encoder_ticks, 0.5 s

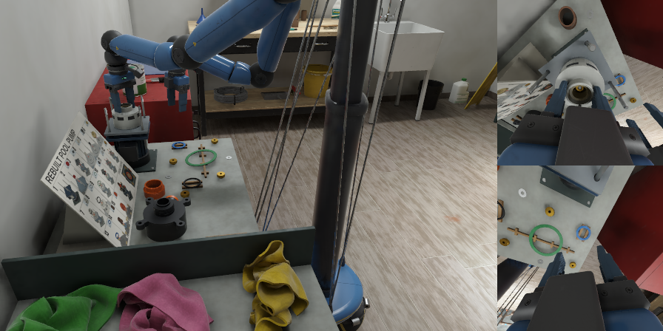R joints -5 8 106 1 -110 -46, 489 -175 193, 8 2 -100, 78 -63 5, 63. L joints -25 49 46 0 -95 -3, 640 -45 230, -1 0 -100, -47 -88 1, 49. Torso joints 768. Base. Camera 49 1148 724, 10 -86 -50, -99 -12 1
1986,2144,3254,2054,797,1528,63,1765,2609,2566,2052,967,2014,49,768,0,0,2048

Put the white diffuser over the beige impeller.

1986,2144,3254,2054,796,1528,63,1765,2606,2572,2052,965,2014,60,768,0,0,2048
